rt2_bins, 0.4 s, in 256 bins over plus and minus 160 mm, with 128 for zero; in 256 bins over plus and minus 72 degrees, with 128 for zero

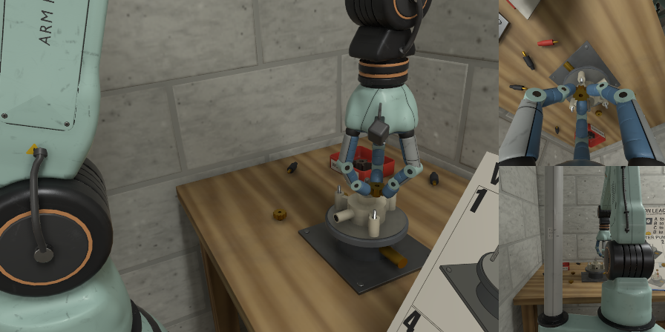R 379 71 146, 0 1 -100, -49 87 1, 19, tips 0 -19 145, 15 8 144, -15 8 145. Base. Camera 119 -375 421, 16 89 -42, 97 -21 -9

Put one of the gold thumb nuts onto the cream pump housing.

0 129 127 120 128 128 128 247 128 128 128 128 128 128 129 129 127 128 128 128
